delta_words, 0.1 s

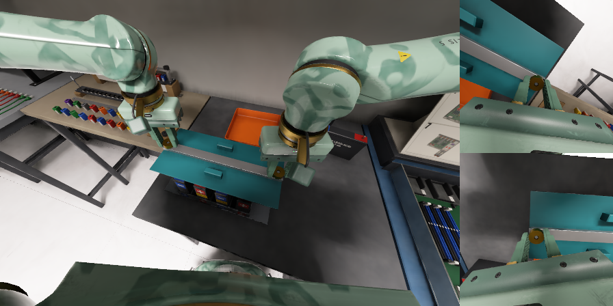R 112 306 178, 0 100 0, -100 0 2, 29. L -164 305 267, 0 100 0, -100 0 3, 27. Base. Head 4 53. Camera 454, 0 80 60, 100 0 0

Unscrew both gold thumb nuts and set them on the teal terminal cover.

R away 1 ccw 26 close 29 L down 2 ccw 28 close 27 B500500500
